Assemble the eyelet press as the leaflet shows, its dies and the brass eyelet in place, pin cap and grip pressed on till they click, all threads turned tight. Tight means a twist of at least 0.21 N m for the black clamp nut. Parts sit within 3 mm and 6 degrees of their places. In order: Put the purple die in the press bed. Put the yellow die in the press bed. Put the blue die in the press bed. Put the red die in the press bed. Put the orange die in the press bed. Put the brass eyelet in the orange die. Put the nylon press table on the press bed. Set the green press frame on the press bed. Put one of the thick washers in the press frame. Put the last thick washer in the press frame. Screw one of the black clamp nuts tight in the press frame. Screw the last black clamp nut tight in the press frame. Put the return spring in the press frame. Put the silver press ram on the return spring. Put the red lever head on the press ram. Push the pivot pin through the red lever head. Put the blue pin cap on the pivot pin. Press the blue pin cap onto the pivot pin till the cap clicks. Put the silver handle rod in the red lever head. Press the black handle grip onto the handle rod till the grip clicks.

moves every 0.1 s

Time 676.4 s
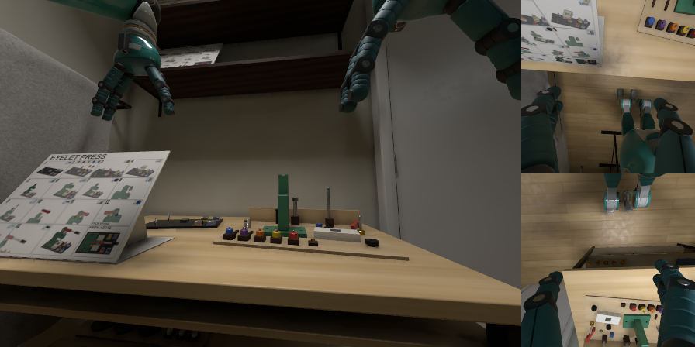C495 R541476285500600501401500510126t500425646i512574647m488574647e612432266 L435458332501600501600500491126t500575645i512426647m488426647e392429278 E506495

hold
R500498500e500503504 L500497500
R500491499e499504509 L500491499e499503507
R500484499e498501512 L500483499501500500500e498502510
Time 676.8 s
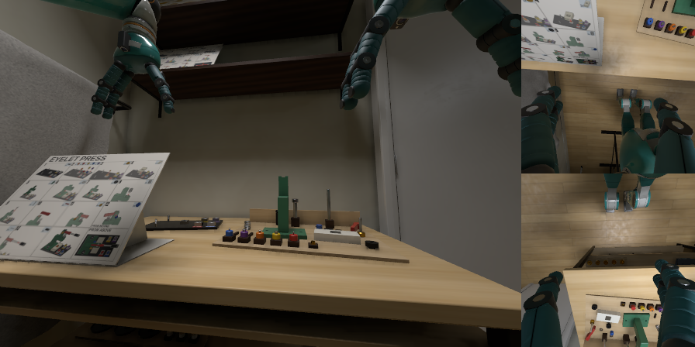C495 R541475284500600501401500510126t500425646i512574647m488574647e611435267 L435457332501600501600500491126t500575645i512426647m488426647e392432279 E506495

R499478500501500500500e497496511 L499477499e500493507
R499472499e495493510 L500471499e504482503
R500474499e496490507 L500474499e504479500
R500478500e497487503 L500478499e502479498
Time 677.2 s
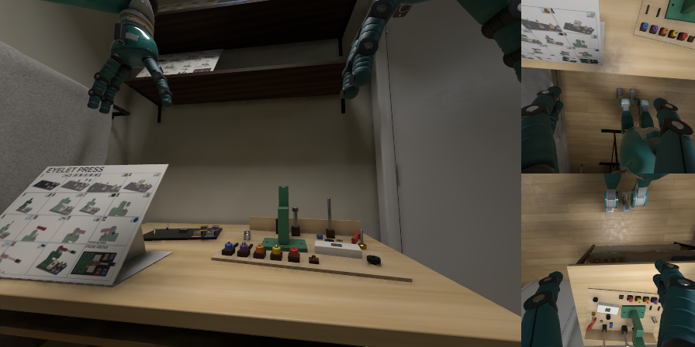C495 R541473283500600502401500510126t500425646i512574647m488574647e610441270 L434455330501600502600500491126t500575645i512426647m488426647e393435279 E506495

R500481500e498486501 L500480500501500500500e501480498
R500479499e498486501 L500479500e502479497
R500479499e497486500 L500479499e502479497
R500482500e498486499 L500482499e502481498
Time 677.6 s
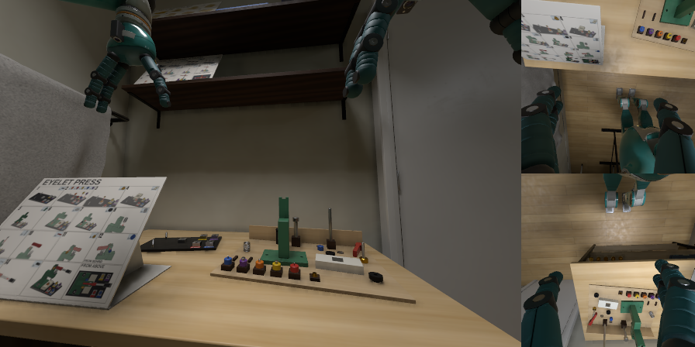C495 R541474282500600502401500510126t500425646i512574647m488574647e609445269 L434455329501600503600500491126t500575645i512426647m488426647e394436277 E506495

R500483500e498487499 L500483500e502482498
R500484501e498489499 L500484501e503483499
R500488501e498492499 L501489502499500500500e503485500
R500496502499500500500e498498500 L500497503498500500500e502488499
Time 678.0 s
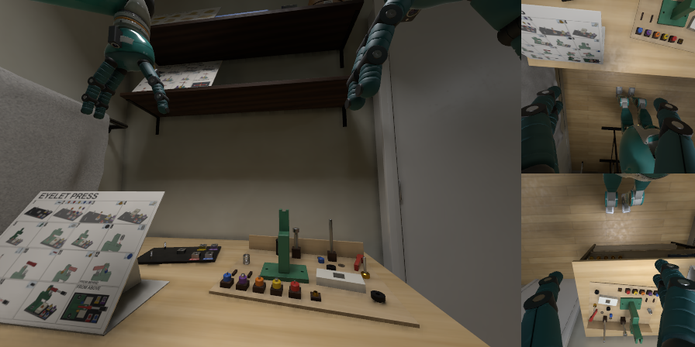C495 R541478281500600502401500510126t500425646i512574647m488574647e608451268 L434460328501600502600500491126t500575645i512426647m488426647e395439275 E506495

R500501502e499503501 L500503503e501495500
R500503501499500500500 L500505502
R500500500
hold
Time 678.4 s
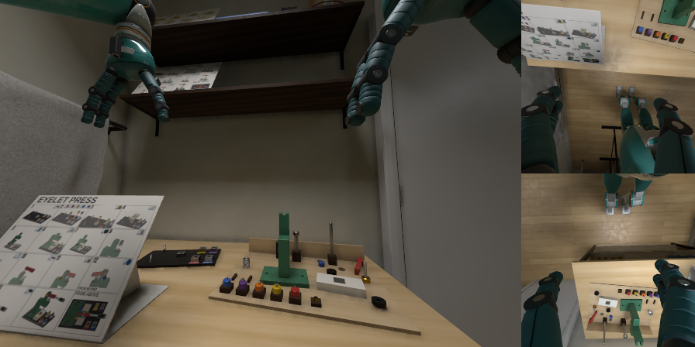C495 R541481281500600501401500510126t500425646i512574647m488574647e607453268 L434463328500600501600500491126t500575645i512426647m488426647e395440275 E506495

hold
E500527
hold
hold
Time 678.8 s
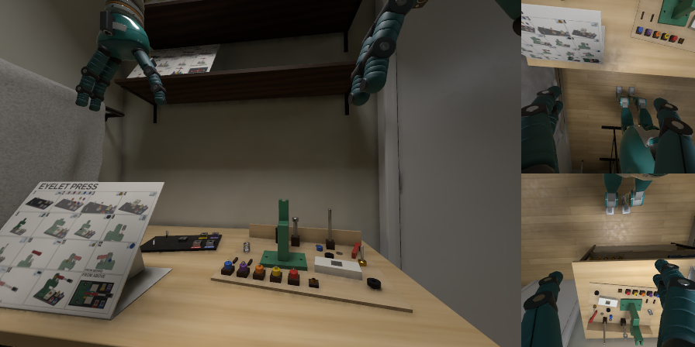C499 R541479280500600501401500510126t500425646i512574647m488574647e607451267 L434461328500600501600500491126t500575645i512426647m488426647e395437274 E506499

hold
hold
hold
R500496499 L500495499
R500487498501500500500e495499502 L500485497501500500500e501488495
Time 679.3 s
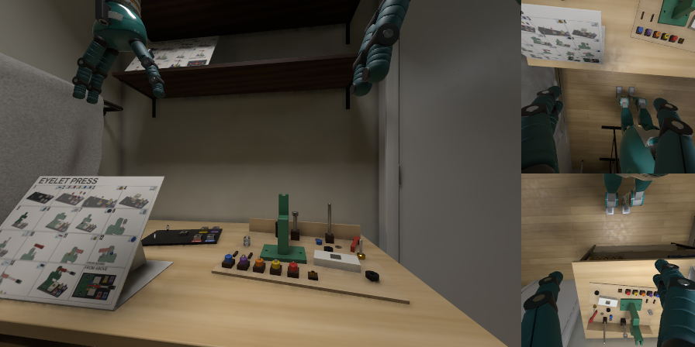C500 R541478280500600501401500510126t500425646i512574647m488574647e607450267 L434460328500600501600500491126t500575645i512426647m488426647e395437274 E506500

R499480498502500500500e493495499 L500478496502500500500e503480492
R499482499e495489493 L500480498e504479492
R501495501499500500500e498495494 L500498503498500500500e506491499
R501504504498500500500 L500507506e504500503
